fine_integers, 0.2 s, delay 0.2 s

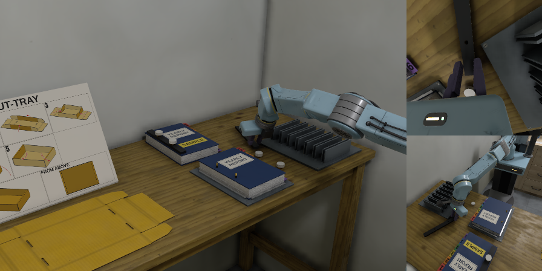R 854 -39 828, 40 -14 -91, -35 -94 -1, 21. Base. Camera -179 1120 1531, 68 -60 -41, -65 -76 3
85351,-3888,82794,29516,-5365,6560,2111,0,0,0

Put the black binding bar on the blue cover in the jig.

83781,-1657,88594,29689,-4868,6614,2,-2,19,6
